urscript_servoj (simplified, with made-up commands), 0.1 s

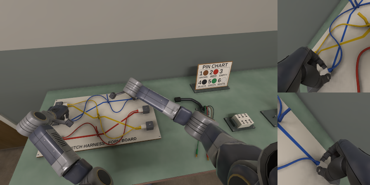R joints 12 49 -64 71 10 -73 40, 606 -56 36, 4 -19 -98, 99 12 2, 5, tips 17 32 124, 17 59 126, 6 45 62, -10 43 56, -22 42 51. L joints -36 26 72 100 0 -74 -55, 504 316 36, 9 16 -98, -98 17 -6, 5, tips 16 -33 124, 16 -60 125, 7 -45 63, -10 -43 56, -22 -41 51. Torso joints 582. Base. Head -9 49. Camera 111 -12 640, 65 -10 -75, -15 -99 0
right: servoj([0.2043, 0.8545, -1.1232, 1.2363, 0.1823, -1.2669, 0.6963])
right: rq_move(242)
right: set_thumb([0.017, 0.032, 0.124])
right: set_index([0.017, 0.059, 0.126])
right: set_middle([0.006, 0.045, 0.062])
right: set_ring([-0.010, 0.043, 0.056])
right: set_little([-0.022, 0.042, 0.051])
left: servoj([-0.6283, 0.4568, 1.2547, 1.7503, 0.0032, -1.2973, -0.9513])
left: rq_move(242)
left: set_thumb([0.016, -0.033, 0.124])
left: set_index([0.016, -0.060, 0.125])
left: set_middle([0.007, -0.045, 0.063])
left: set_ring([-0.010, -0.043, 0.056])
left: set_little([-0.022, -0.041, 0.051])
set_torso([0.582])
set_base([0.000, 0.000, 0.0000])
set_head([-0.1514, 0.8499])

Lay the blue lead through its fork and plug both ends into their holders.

right: servoj([0.2193, 0.8525, -1.1251, 1.2430, 0.1927, -1.2556, 0.6709])
right: rq_move(255)
right: set_thumb([0.019, 0.050, 0.118])
right: set_index([0.019, 0.042, 0.119])
right: set_little([-0.021, 0.042, 0.050])
left: servoj([-0.6025, 0.4806, 1.2292, 1.7316, -0.0401, -1.3101, -0.9546])
left: rq_move(255)
left: set_thumb([0.018, -0.050, 0.119])
left: set_index([0.019, -0.044, 0.119])
left: set_middle([0.006, -0.045, 0.063])
set_base([0.000, 0.000, -0.0001])
set_head([-0.1540, 0.8492])
